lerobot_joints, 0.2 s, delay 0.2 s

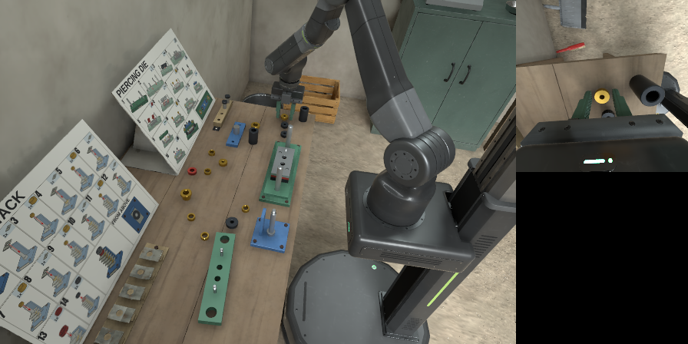R joints 45 54 83 0 43 -131, 387 -418 18, 0 0 -100, -100 7 0, 38. Torso joints 465. Base. Camera 381 665 775, 6 -71 -70, -99 -14 6
{"j1.pos": 44.9, "j2.pos": 53.7, "j3.pos": 83.5, "j4.pos": 0.0, "j5.pos": 42.7, "j6.pos": -130.7, "grip.pos": 34, "t1.pos": 464.9, "forward.pos": 0.0, "left.pos": 0.0, "turn_left.pos": 0.0}

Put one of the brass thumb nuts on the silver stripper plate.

{"j1.pos": 45.0, "j2.pos": 53.4, "j3.pos": 83.5, "j4.pos": 0.0, "j5.pos": 43.1, "j6.pos": -130.7, "grip.pos": 16, "t1.pos": 464.9, "forward.pos": 0.0, "left.pos": -0.2, "turn_left.pos": 0.0}
